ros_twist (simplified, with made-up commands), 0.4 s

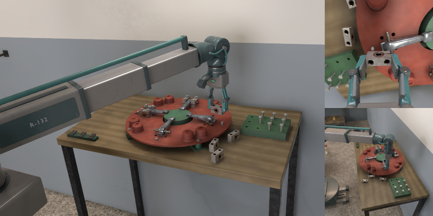R 763 -413 924, -1 0 -100, 25 97 0, 49. Camera -374 -805 1468, 80 44 -41, 45 -89 -9

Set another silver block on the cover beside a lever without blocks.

twist: {linear: {x: 0.059, y: 0.038, z: -0.046}, angular: {x: -0.02, y: 0.00, z: 0.29}}
gripper: {position: 0.038}
